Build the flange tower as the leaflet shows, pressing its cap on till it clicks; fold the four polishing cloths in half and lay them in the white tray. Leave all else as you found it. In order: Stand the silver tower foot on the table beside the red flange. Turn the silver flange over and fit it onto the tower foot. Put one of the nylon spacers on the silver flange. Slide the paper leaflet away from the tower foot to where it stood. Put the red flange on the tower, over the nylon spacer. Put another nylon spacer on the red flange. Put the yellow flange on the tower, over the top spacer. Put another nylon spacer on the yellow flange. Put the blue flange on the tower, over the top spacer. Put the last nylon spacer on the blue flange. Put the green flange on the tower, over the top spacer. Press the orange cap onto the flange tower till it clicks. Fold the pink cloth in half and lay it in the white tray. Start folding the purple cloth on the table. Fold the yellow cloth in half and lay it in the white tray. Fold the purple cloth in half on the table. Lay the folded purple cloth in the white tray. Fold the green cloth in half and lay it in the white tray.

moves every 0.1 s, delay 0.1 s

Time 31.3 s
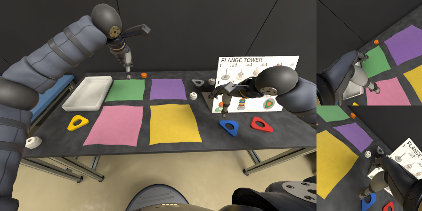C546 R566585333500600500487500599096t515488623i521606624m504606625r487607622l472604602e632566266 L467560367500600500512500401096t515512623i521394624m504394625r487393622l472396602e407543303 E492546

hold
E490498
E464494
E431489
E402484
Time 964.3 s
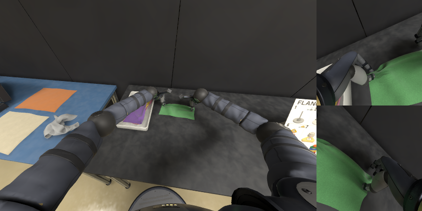C546 R562640384509600498513501599029t515516625i515576625m506544574r490540566l478539559e605588298 L512640394531595497487501401001t515472624i518456623m507455563r490457556l478458551e449580307 E492546

R500502497
R500502496
R500502496499500500500
R500502497
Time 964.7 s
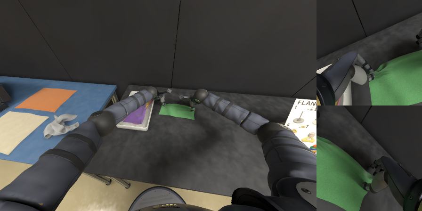C546 R561640382509600497513502599027t515519624i515578625m506544574r490540566l478539559e606588297 L512640394531595497487501401001t515471624i518456623m507455563r490457556l478458551e449580307 E492546

R500502498t500499501
Ri500497500
Rt500504501i500495500
hold
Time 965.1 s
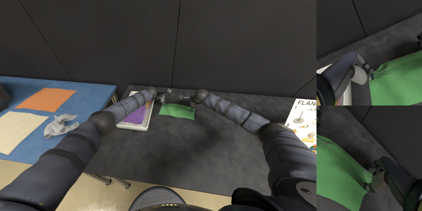C546 R561640381509600497513502599027t515519624i515578625m506544574r490540566l478539559e607588297 L512640394531595497487501401001t515471624i518456623m507455563r490457556l478458551e449580307 E492546

Rt499504500i500495500
R500501501t499505500i500495500
Rt499505500i500495500
Rt500505500i500495500
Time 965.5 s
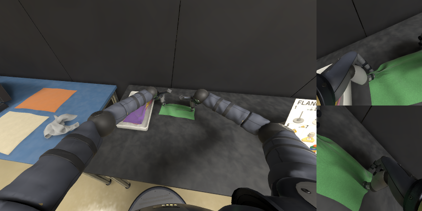C546 R561640381509600496513503599021t515522625i515573625m506544574r490540566l478539559e607587297 L512640394531595497487501401001t515471624i518456623m507455563r490457556l478458551e449580307 E492546

Rt500506500i500495500
Rt500506499i500495500
Rt500507499i500495500
Rt500506500i500495500
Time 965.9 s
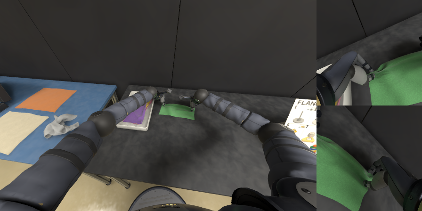C546 R561640381509600496513503599013t515527625i515567626m506544574r490540566l478539559e607587297 L512640394531595497487501401001t515471624i518456623m507455563r490457556l478458551e449580307 E492546

Ri500494500
Rt501504500i501494500
R500502500t501506500i501494500
Rt501507500i501494500
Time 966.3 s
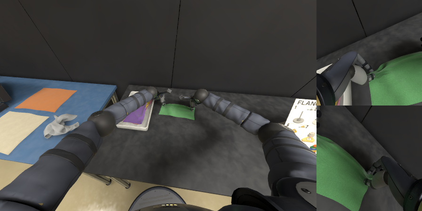C546 R561640381509600496513503599006t515531625i515562626m506544574r490540566l478539559e607587297 L512640394531595497487501401001t515471624i518456623m507455563r490457556l478458551e449580307 E492546

R500502501t500507499i501493499
Rt500508499i501491499
Rt500508499i501491499
hold
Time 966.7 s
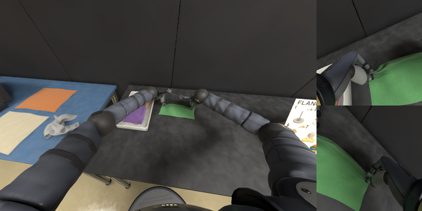C546 R561640381509600496513502599000t515538625i516556626m506544574r490540566l478539559e607587297 L512640394531595497487501401001t515471624i518456623m507455563r490457556l478458551e449580307 E492546

Rt500506500i501492498
Rt500507500i501492498
Rt501505499i501494498
R500502500t502513495i503485495m500500498r500501499l501500499
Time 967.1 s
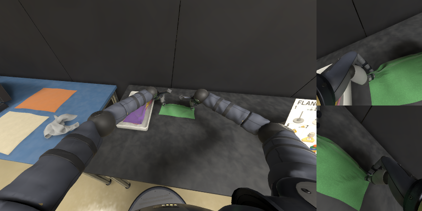C546 R561640381509600496513502599000t514540626i516555627m506544574r490540566l478539559e607587297 L512640394531595497487501401001t515471624i518456623m507455563r490457556l478458551e449580307 E492546

Rt503523491i505475490m500500497r500500497l501500497
Rt503528489i505473488m500500497
Rm500500497r500500497
Ri505474488m500500497r500500497l501501498
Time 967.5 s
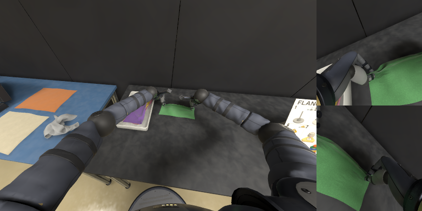C546 R561640381509600496513502599000t515540626i516553626m506544571r490540563l479539557e607587297 L512640394531595497487501401001t515471624i518456623m507455563r490457556l478458551e449580307 E492546

Rm500500497l501501498
Rm500500497r500500497l500501498
Rm500500497r500500497l500500498
Rm500500497l500500498
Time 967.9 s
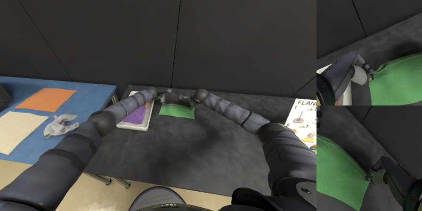C546 R561640381509600496513503599000t515540626i516553626m506544568r490540560l479540554e607587297 L512640394531595497487501401001t515471624i518456623m507455563r490457556l478458551e449580307 E492546

Rm500500497r500501497l500501498
Rm500500497
Rm500501498l500501499
R500499501m500501498r500501499l500501499 L499502501
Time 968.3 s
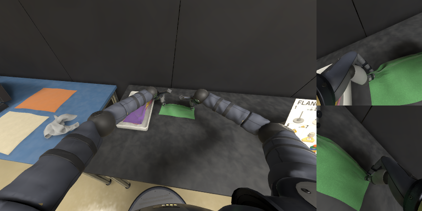C546 R561640381509600496513503599000t515540626i516553626m506544564r490541557l479541552e607587297 L512640394531595497487501401001t515471624i518456623m507455563r490457556l478458551e449580307 E492546

R500495500501501500500 L499497501500501500500
R500489498r499501499 L499492499500502500500
R500483496501502500500r499502499 L499485496500502500500t502479493
R499479493502502500500 L499481493500502500500
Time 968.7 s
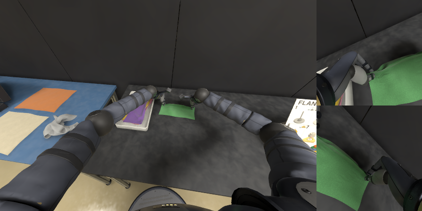C546 R561637380509600497514502599000t514540626i517553626m506545563r490542556l478542551e607587296 L512638393531595496485500401000t515471624i518456623m507455563r490457556l478458551e447579306 E492546

R499479491501502500500 L498480491
R498480490500502500500 L498480490500502499500
R498481490 L498481490
R498481490500501500500 L498481490499502499500
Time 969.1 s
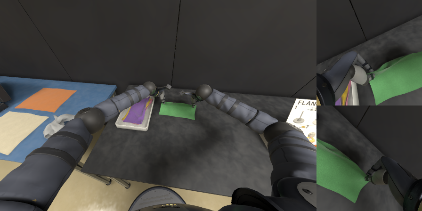C546 R560628376508600498517500598000t514540626i517552626m506545563r490543556l478542551e609584295 L511629389531595495483501402000t515471624i518456623m507455563r490457556l478458551e439576307 E492546

R498480490500502500500 L499480489
R498481489 L499480489
R499481490 L498481489500501500500e486489501
R499481491 L498481489500501499500
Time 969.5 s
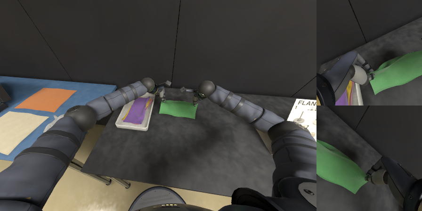C546 R560620372509600498519500598000t514540626i517552626m506545563r490543556l478542551e611582295 L511621385532595494481500402000t515471624i518456623m507455563r490457556l478458551e432574308 E492546

R499481491499501500500 L498481489499501499500
R498481491 L498482488499501499500
R498481492500501500500 L499481489
R499482494500499500500 L499481489
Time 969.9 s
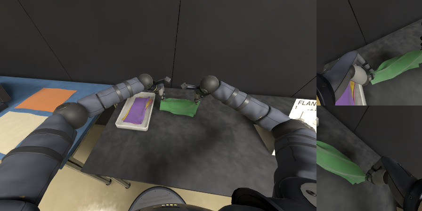C546 R559611368508600498520500598000t513540626i517552626m506545563r490543556l478542551e613579295 L510613379533594494480500402000t515471624i518456623m507455563r490457556l478458551e426570308 E492546

R501484499500495500500e503490501 L499484488500496499500
R501486505500492500500e504491500 L500486488500492499500
R502486507500491500500e502492501 L501487488500491500500
R502487508500490499500e502493501 L500487488499491500500
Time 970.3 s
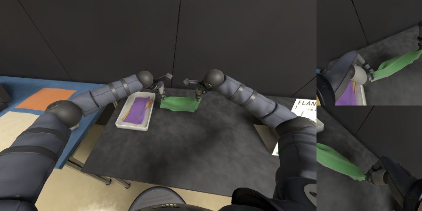C546 R559604368509600499512500599000t512540626i517551626m506545563r490543556l478542551e614576295 L510605375535594496488501401000t515471624i518456623m507455563r490457556l478458551e423567307 E492546

R501487508500490499500 L500487488499491499500
R501488508500490500500 L501488489500491499500
R501489509500490500500 L502490490500491500500
R501493509500490499500 L503493490500491500500e504494502
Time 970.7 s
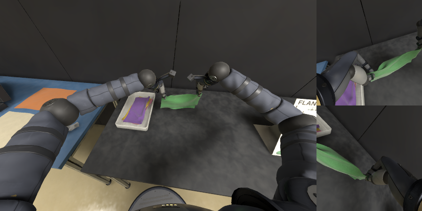C546 R560599372510600500497500600000t512540626i517551626m506545563r490543556l478542551e615573295 L510600370536593501502500400000t515471624i518456623m507455563r490457556l478458551e421565307 E492546

R501496510500490499500 L505496492500490500500e505494502
R501498511501490500500 L505499493500490500500
R501499511501490500500 L505499493500491500500
R501499511500490500500 L505499493500491500500
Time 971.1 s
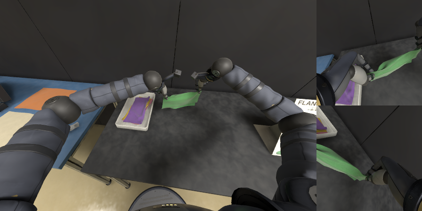C546 R561597377511599502481500598000t511540625i517551626m506545563r490543556l478542551e614572296 L512599366535593507517501401000t515470624i518456623m507455563r490457556l478458551e423563308 E492546

R500499511500490500500 L505499493500490500500
R500499511500490500500 L505499493499490500500
R499499510501490500500 L506499494500490500500
R499499510501490500500 L507499494500490500500
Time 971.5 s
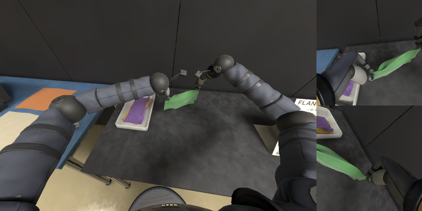C546 R561597382511599503467500594000t511540625i517551626m506545563r490543556l478542551e613572298 L514598364534593511531500405000t515470624i518456623m507455563r490457556l478458551e428563309 E492546

R499499510500491499500 L508499494500491500500
R498499510500491499500 L508499494500490500500
R497499510501490500500 L507500494500490500500
R499499510501490500500 L507500494500490500500
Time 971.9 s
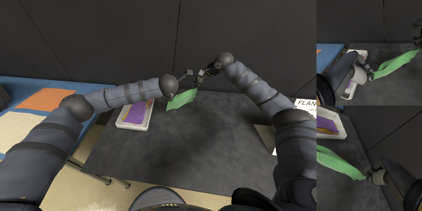C546 R560597386511599505453500588000t511541625i517551626m506545563r490543556l478542551e611571300 L517598361532593517545500411000t514470624i518456623m507455563r490457556l478458551e434563310 E492546

R499499509500490500500 L508499494500490500500e517493502
R497499509500490500500 L509499494500491500500e515488502
R497499509501490500500 L509499495500491500500e517484502
R496499509501490500500 L509499496500490500500e517484501
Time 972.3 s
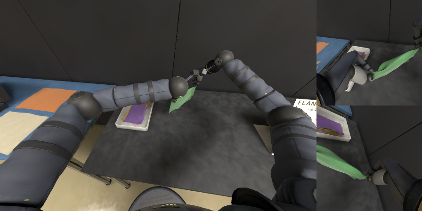C546 R559596390510599507440500580000t511541625i517551626m506545563r490543556l478542551e608571302 L521598359530593521557500418000t514470624i518456623m507455563r490457556l478458551e441561311 E492546

R497499508501490499500 L510498496500490500500e519486500
R497499508500490499500 L510499496500490500500e519493499
R496499508500490500500 L510499495500490500500e520497499
R496499507500492500500e491500508 L508500496500491500500
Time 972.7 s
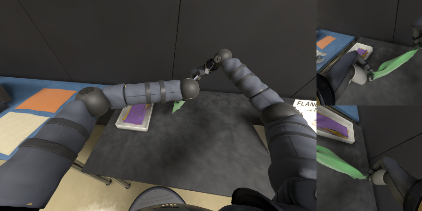C546 R558597394510599509428500570000t510541625i517551625m506545563r490543556l478542551e604571306 L525598358527593526569500428000t514470624i518456623m507455563r490457556l478458551e449556311 E492546

R497499506500494500500 L506498498500494500500
R499498503501496500500 L504498498500496500500
R499501500
hold
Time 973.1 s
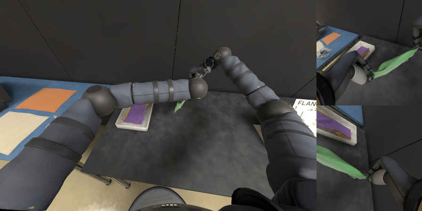C546 R557596396509599510423500564000t510541625i517551625m506545563r490543556l478542551e602570308 L527597356524593528575500434000t514470624i518456623m507455563r490457556l478458551e456555310 E492546

hold
hold
hold
R500499499
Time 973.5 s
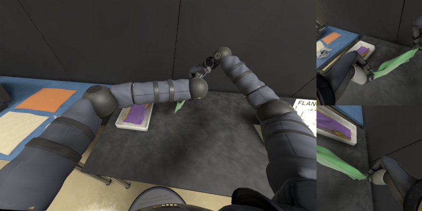C546 R557596396509599511423500564000t510541625i517551625m506545563r490543556l478542551e602570308 L527597356524593528575500434000t514470624i518456623m507455563r490457556l478458551e456555310 E492546

R500498499
hold
hold
hold
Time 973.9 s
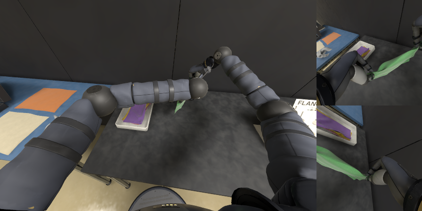C546 R557596396509599511423500564000t510541625i517551625m506545563r490543556l478542551e602570308 L527597356524593528575500434000t514470624i518456623m507455563r490457556l478458551e456555310 E492546

hold
hold
hold
B500500505
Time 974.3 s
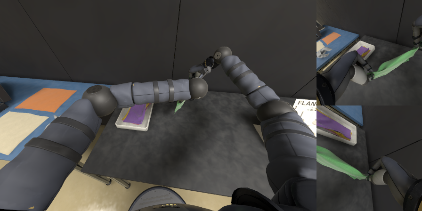C546 R557596396509599511423500564000t510541625i517551625m506545563r490543556l478542551e602570308 L527597356524593528575500434000t514470624i518456623m507455563r490457556l478458551e456555310 E492546

B500500516
B500500532
R497500500 L497500500 B500500547
R496500500500499499500 B500500559
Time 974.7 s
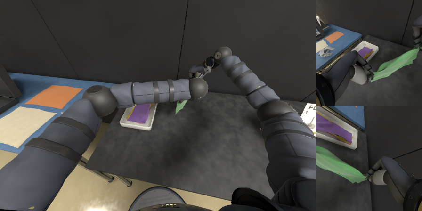C546 R557596396508599511423500564000t510541625i517551625m506545563r490543556l478542551e603570306 L527597356524593528575500434000t514470624i518456623m507455563r490457556l478458551e457555311 E492546

R496499500 L497500500 B500500566
R498499500 B500500569
B500500569
B500500564
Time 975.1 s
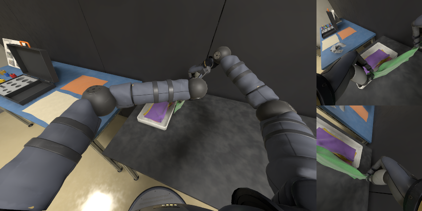C546 R556596396509599511422500563000t510541625i517551625m506545563r490543556l478542551e604570305 L527597356524593528575500434000t513470624i518456623m507455563r490457556l478458551e458555311 E492546

B500500556
B500500544
R502499499 B500500530
L502500499 B500500514
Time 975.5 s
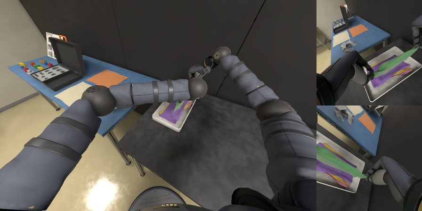C546 R556596396509599511422501563000t510541625i517551625m506545563r490543556l478542551e603570307 L527597356525593528575500434000t513470623i518456623m507455563r490457556l478458551e457555310 E492546

R504500499 L503500499
hold
hold
hold
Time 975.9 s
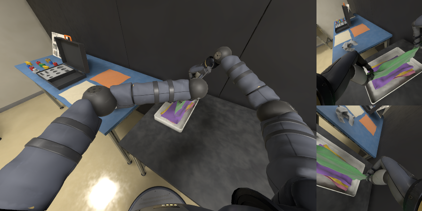C546 R557596396509599511422500563000t510541625i517551625m506545563r490543556l478542551e601570308 L527597356524593528575500434000t513470623i518456623m507455563r490457556l478458551e455555310 E492546

R498499500
hold
hold
hold
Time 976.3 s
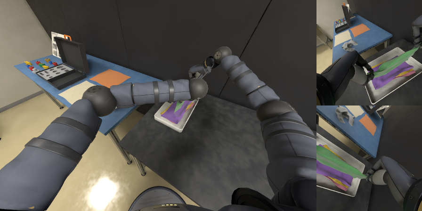C546 R557596396509599511422500563000t510541625i517551625m506545563r490543556l478542551e602570308 L527597356524593528575500434000t513470623i518456623m507455563r490457556l478458551e456555310 E492546

hold
hold
hold
hold
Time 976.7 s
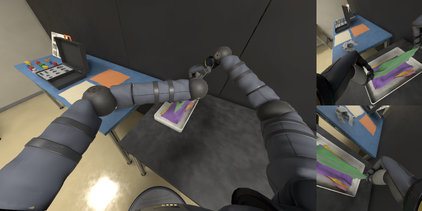C546 R557596396509599511422500563000t510541625i517551625m506545563r490543556l478542551e602570308 L527597356524593528575500434000t513470623i518456623m507455563r490457556l478458551e456555310 E492546

hold
hold
hold
hold
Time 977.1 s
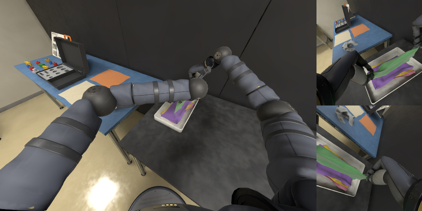C546 R557596396509599511422500563000t510541625i517551625m506545563r490543556l478542551e602570308 L527597356524593528575500434000t513470623i518456623m507455563r490457556l478458551e456555310 E492546

hold
hold
hold
hold
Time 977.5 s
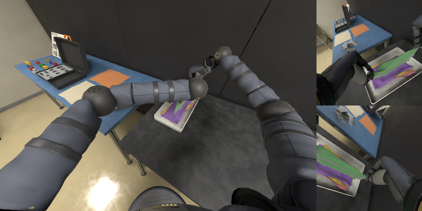C546 R557596396509599511422500563000t510541625i517551625m506545563r490543556l478542551e602570308 L527597356524593528575500434000t513470623i518456623m507455563r490457556l478458551e456555310 E492546

R500503500 L500503499
R500507499 L501507499
R500510499 L502512499
R500512499 L502514499
R501514499 L502515498
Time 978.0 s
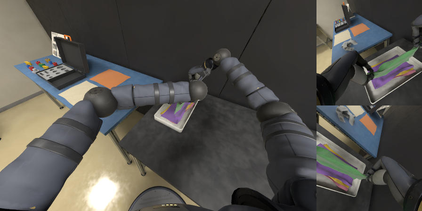C546 R557598396509599511422500563000t510541625i517551625m506545563r490543556l478542551e602571308 L528600356524593528575500434000t513470623i518456623m507455563r490457556l478458551e456557310 E492546

R501514499 L502515498
R500512499 L502515499
R500512499 L501515499
R500512500 L500515499
